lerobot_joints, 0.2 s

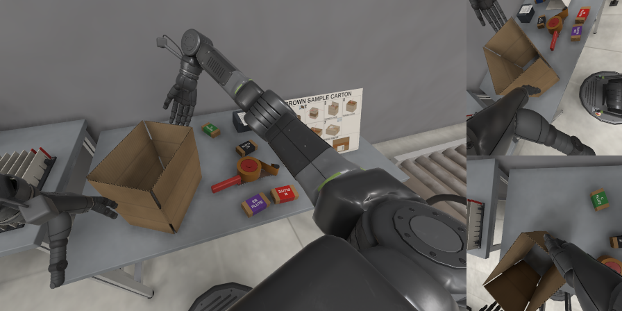R joints 81 18 -43 41 81 -104 63, 587 -128 331, -50 75 -44, 53 -14 -84, 23, tips 55 104 74, 25 135 106, 5 148 107, -16 137 106, -37 110 98. L joints 72 43 -59 125 82 -102 30, 335 148 281, -30 31 -91, -63 65 43, 96, tips 64 28 106, 24 -125 114, 4 -148 107, -17 -140 103, -34 -109 99. Torso joints 338. Base. Head -32 46. Camera 68 -42 670, 58 -37 -73, -53 -85 1
{"right_j1.pos": 80.6, "right_j2.pos": 18.0, "right_j3.pos": -42.5, "right_j4.pos": 40.6, "right_j5.pos": 80.6, "right_j6.pos": -104.4, "right_j7.pos": 63.0, "right_grip.pos": 24, "right_thumb_x.pos": 55.4, "right_thumb_y.pos": 103.6, "right_thumb_z.pos": 74.4, "right_index_x.pos": 24.7, "right_index_y.pos": 135.0, "right_index_z.pos": 105.5, "right_middle_x.pos": 4.7, "right_middle_y.pos": 148.4, "right_middle_z.pos": 106.8, "right_ring_x.pos": -15.6, "right_ring_y.pos": 136.8, "right_ring_z.pos": 105.7, "right_little_x.pos": -36.6, "right_little_y.pos": 110.2, "right_little_z.pos": 98.1, "left_j1.pos": 72.4, "left_j2.pos": 43.5, "left_j3.pos": -59.3, "left_j4.pos": 124.6, "left_j5.pos": 82.3, "left_j6.pos": -101.9, "left_j7.pos": 29.8, "left_grip.pos": 100, "left_thumb_x.pos": 64.2, "left_thumb_y.pos": 27.6, "left_thumb_z.pos": 106.0, "left_index_x.pos": 23.5, "left_index_y.pos": -125.0, "left_index_z.pos": 114.3, "left_middle_x.pos": 4.3, "left_middle_y.pos": -147.8, "left_middle_z.pos": 107.1, "left_ring_x.pos": -16.8, "left_ring_y.pos": -139.8, "left_ring_z.pos": 103.3, "left_little_x.pos": -34.1, "left_little_y.pos": -108.8, "left_little_z.pos": 99.2, "t1.pos": 337.9, "forward.pos": 0.0, "left.pos": 0.0, "turn_left.pos": 0.0, "pan.pos": -32.1, "tilt.pos": 46.0}

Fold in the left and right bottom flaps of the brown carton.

{"right_j1.pos": 80.5, "right_j2.pos": 17.9, "right_j3.pos": -42.3, "right_j4.pos": 40.8, "right_j5.pos": 80.6, "right_j6.pos": -104.1, "right_j7.pos": 62.3, "right_grip.pos": 24, "right_thumb_x.pos": 55.4, "right_thumb_y.pos": 103.6, "right_thumb_z.pos": 74.3, "right_index_x.pos": 24.8, "right_index_y.pos": 135.0, "right_index_z.pos": 105.5, "right_middle_x.pos": 4.7, "right_middle_y.pos": 148.4, "right_middle_z.pos": 106.8, "right_ring_x.pos": -15.9, "right_ring_y.pos": 137.0, "right_ring_z.pos": 105.6, "right_little_x.pos": -36.5, "right_little_y.pos": 109.7, "right_little_z.pos": 97.7, "left_j1.pos": 72.4, "left_j2.pos": 43.4, "left_j3.pos": -59.3, "left_j4.pos": 124.6, "left_j5.pos": 82.3, "left_j6.pos": -101.9, "left_j7.pos": 29.8, "left_grip.pos": 100, "left_thumb_x.pos": 46.3, "left_thumb_y.pos": 32.6, "left_thumb_z.pos": 109.5, "left_index_x.pos": 23.4, "left_index_y.pos": -125.0, "left_index_z.pos": 114.4, "left_middle_x.pos": 4.3, "left_middle_y.pos": -147.9, "left_middle_z.pos": 107.1, "left_ring_x.pos": -16.9, "left_ring_y.pos": -139.8, "left_ring_z.pos": 103.4, "left_little_x.pos": -34.1, "left_little_y.pos": -108.9, "left_little_z.pos": 99.3, "t1.pos": 337.9, "forward.pos": -0.1, "left.pos": -0.2, "turn_left.pos": 0.0, "pan.pos": -31.9, "tilt.pos": 46.0}
